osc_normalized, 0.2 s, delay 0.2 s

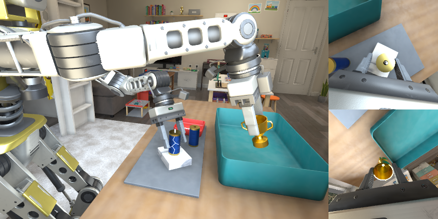R 679 -278 208, 36 -3 -93, 60 77 20, 48. L 515 -118 75, 25 -41 -88, -85 -53 1, 60. Base. Camera 434 -677 384, 7 94 -33, 100 -7 2

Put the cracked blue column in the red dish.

[0.000, 0.000, 0.000, 0.000, 0.000, 0.000, 0.30, 0.007, -0.011, 0.012, 0.057, 0.043, 0.053, -0.10, 0.000, 0.000, 0.000]
